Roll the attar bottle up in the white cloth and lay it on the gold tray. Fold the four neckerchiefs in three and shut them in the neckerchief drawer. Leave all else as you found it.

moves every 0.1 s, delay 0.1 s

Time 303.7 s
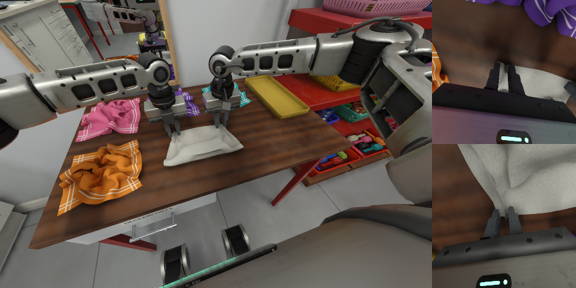C550 R504591349500600500405500468017e570523322 L464591338500600500595500531017e415530285 E483550

R499502500500500500496 L501502500500500500496
L502502500
R500502499500500500497 L501502500500500501497
R499502499 L502502501
hold
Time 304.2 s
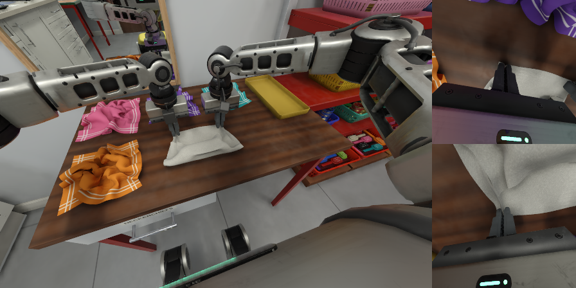C550 R503591348499600500405499469003e569522322 L465591338500600500595500531003e416529286 E483550

R500502500 L500502500
L500502500
hold
R500502500
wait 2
R500495499502500500500 L501496498502500500500
R500488497504500501500 L502489495504500501500
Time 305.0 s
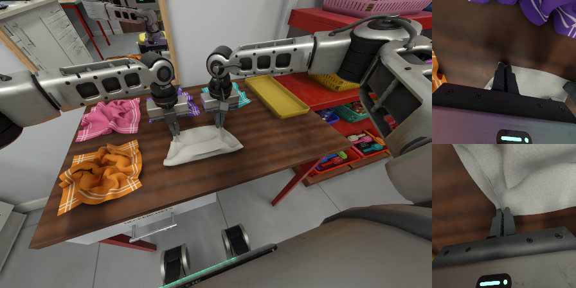C550 R503591348500600500405500469003e569522322 L465591338500600500595500531003e417529286 E483550

R501482497506500502500 L502482493506500502500
R501481496506500503500 L503480493507500502500
R502482495507500503500 L503482492507500502500
R502483493507500502500 L503483491507500502500
R503484490508500502500 L504485489507500503500
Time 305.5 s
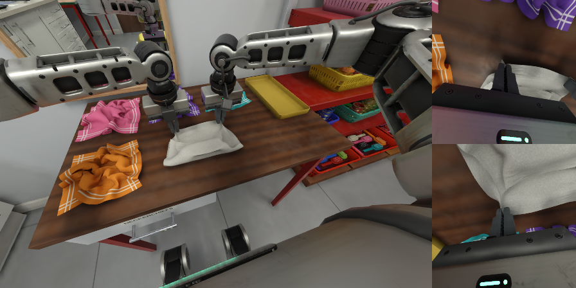C550 R504583346496599510405500469003e574518320 L467582335497599511595500531003e412524284 E483550

R504486488508500503500 L504486488508500503500e495485496
R505489487509500503500 L505489487508500503500
R505492486509500503500 L504492486509500503500
R505495485509500503500 L504495485509500503500
R505496484508500503500 L505496484509500503500
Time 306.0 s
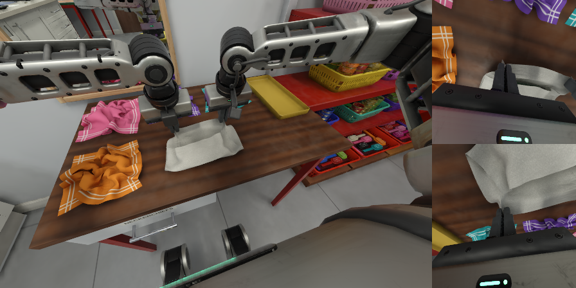C550 R506576339491596528405500468003e583514316 L469576327491596528595500531003e409517281 E483550

R506497483508500503500 L506497483508500503500
R506498483509500503500 L506498483509500503500
R506501484510500503500 L506501484509500503500
R505504485509500503500 L505504484509500503500
R505506485508500502500 L505506485508500503500
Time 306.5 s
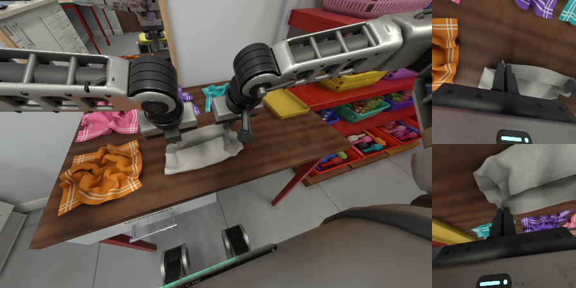C550 R509575331486590542405500468003e587514314 L472575320486590542595500531003e409516281 E483550

R505508485507500502500e501504500 L505507485507500502500
R505510485505500502500e499503500 L505510485504500502500
R504510487e498505501 L505510486502500501500e510502504
R502507493 L503507491
L501502497501500500500
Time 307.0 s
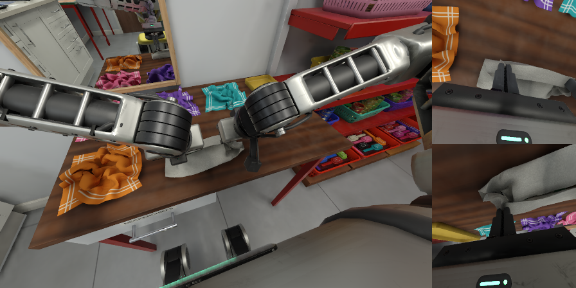C550 R511579323483584551405500468003e588517314 L475579311483584551595500531003e414516284 E483550

hold
R500500500
hold
hold
R499494504497500498500 L498495507496500499500
R498489510493500497500 L495489514492500497500
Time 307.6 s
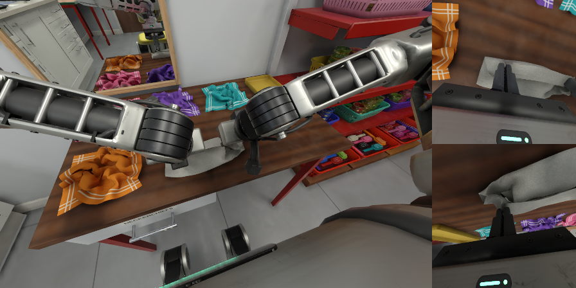C550 R511579323483585551405500468003e588517314 L475579311483584551595500531003e414516284 E483550

R495490515490500497500 L493489518490500496500
R494494517489500497500 L493494519489500496500
R493496519488500496500 L493497521488500496500
R493498521488500496500 L493498521488500496500
R493501521488500496500 L493502520488500496500
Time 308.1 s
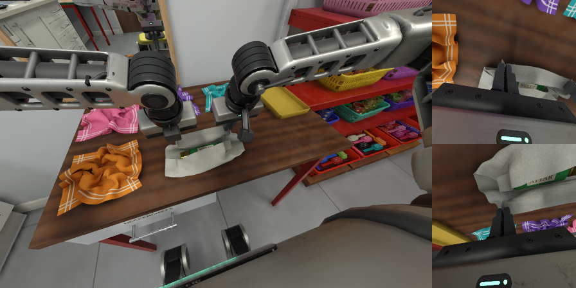C550 R508575331489594533405500468003e586513314 L471575321489594533595500531003e409516281 E483550

R494505519487500496500 L494505519487500496500
R494510518487500496500 L494510518487500496500
R494514517488500496500 L495514517488500496500
R495519516489500496500 L495519516489500496500
R496522514490500496500 L495522514490500497500
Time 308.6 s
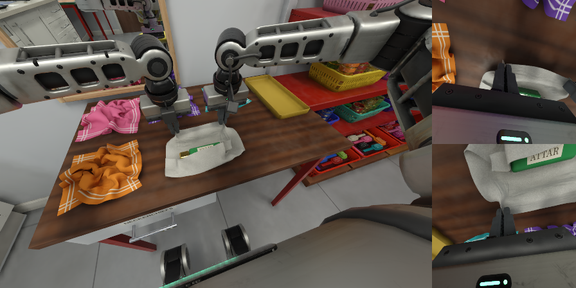C550 R505580341496599511405500468003e578515319 L468580331496599511595500532003e411521283 E483550

R497521511492500497500 L496521511493500498500e509512505
R498517508495500498513 L497517508495500498513e506508503
R501509506 L496509504
R504502503499500500519 L495502500499500500522
R505497501 L493496497
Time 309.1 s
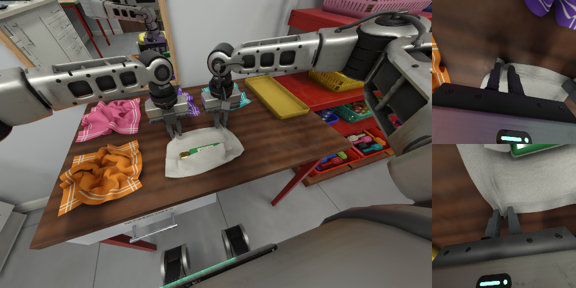C550 R504589346500600500405500468024e571521322 L466589335500600500595500531025e415528285 E483550

R504493499500500500504 L492492496500500500503
R501484494 L491485495
R499477490 L491477494
R499474489 L491474493
R499478490 L492478494
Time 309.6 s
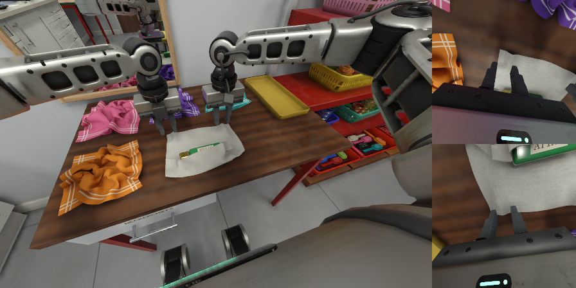C550 R505581343500600500405500468028e573518321 L461581333500600500595500531028e410525283 E483550

R499487494e500490498 L496486497
R499495498500500500503 L499495498500500500503
hold
hold
hold
hold
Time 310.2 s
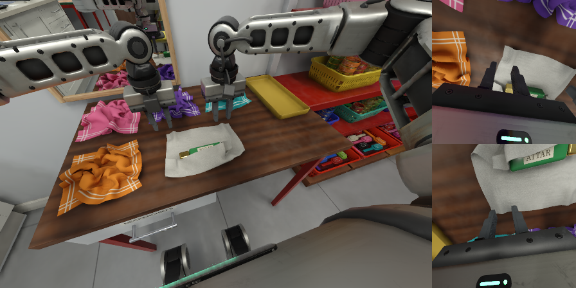C550 R505576341500600500405500468031e573514320 L460576331500600500595500531031e408522281 E483550

R499499497501504500500 L496499499
R498498494502509501503 L492498497e494495496
R497497492502511501500 L489497495
R497497491502512501503 L488496495
R496497490502513501500 L487496495
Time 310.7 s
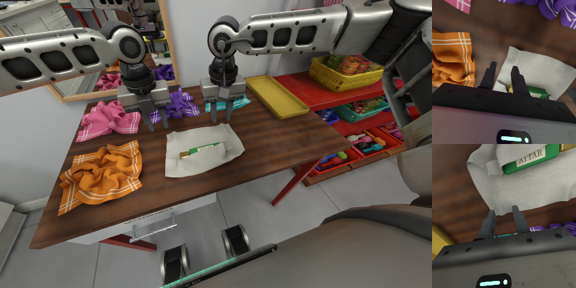C550 R504575338499600503402500483037e574513319 L456575330500600500595500532031e404520279 E483550

R496497490502514502500 L486495494
R496496490502515502500 L486495493
R496496489502515502505 L485495493
R495496489503515502500 L485495493
R495496489503516502503 L485495494
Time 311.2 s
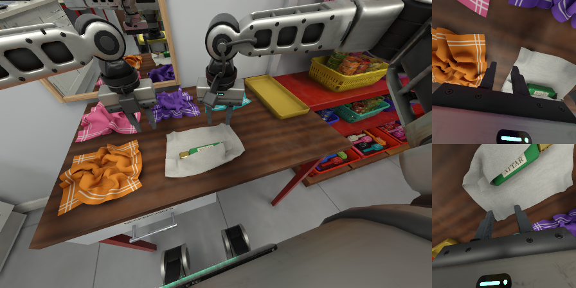C550 R502573333497600508401496510042e574511319 L448572326500600500595500531031e398520274 E483550

R496497488502516502500 L485496494
R496497488502516503503 L486496494
R495497488502516503500 L487496494
R495497488502516503500 L488497494
R495499488502516503500e497493499 L489498494
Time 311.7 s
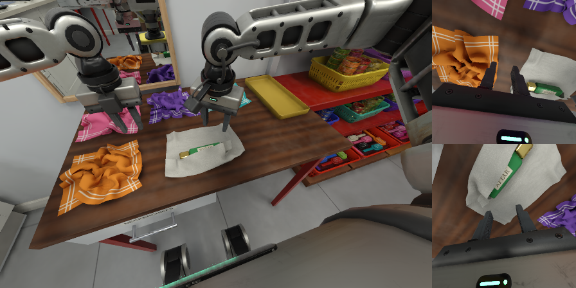C550 R499571326496599513408491539048e573508319 L441570323500600500595500531031e393519269 E483550

R495499488503515504504 L491499495
R495500488503515504500 L492500495
R495500488502516504500 L493500495
R494501487502517504500 L494500494
R493502485503518505504 L494500494e495495493
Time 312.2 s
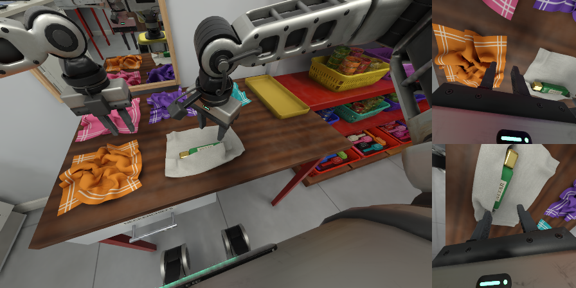C550 R497571320494598519422483560052e571506318 L437570321500600500595500531031e390519266 E483550

R493503484503518506500 L494500493e495495493
R493503485503518506500 L495500493e495500494
R493504485503518506500 L496500493
R493505485502517506503 L496500494
R494506486502515506500 L496500494
